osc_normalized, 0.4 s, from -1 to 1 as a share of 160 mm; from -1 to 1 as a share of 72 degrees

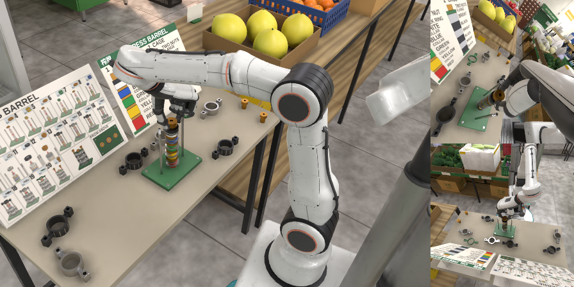R 534 -170 208, 0 -1 -100, -34 -94 1, 15, tips 19 41 176, 22 89 177, 9 64 88, -14 61 80, -31 59 72. Base. Camera 74 635 959, 27 -69 -67, -91 -41 6

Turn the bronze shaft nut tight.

[0.002, 0.001, -0.001, 0.005, 0.003, -0.240, 1.00, 0.000, 0.000, 0.000, 0.000, 0.006, 0.001, 0.000, 0.000, 0.000, 0.000, 0.000, 0.000, 0.000, 0.000, 0.000, 0.000, 0.000, 0.000]
